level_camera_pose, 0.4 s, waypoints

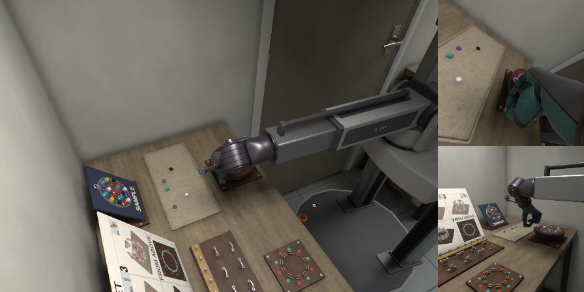R 3 758 638, 0 100 -2, -20 2 98, 0, tips 18 37 104, 19 58 104, 7 34 77, -8 29 70, -17 31 62. Base. Camera 828, 0 69 72, 100 0 0
R501690409500600498480502598000t500500500i500500500m500500500r500500500l500500500 B500500500

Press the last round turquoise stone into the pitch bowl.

R515687426500600496480504598000t500503498i500498499r500500498l500500501
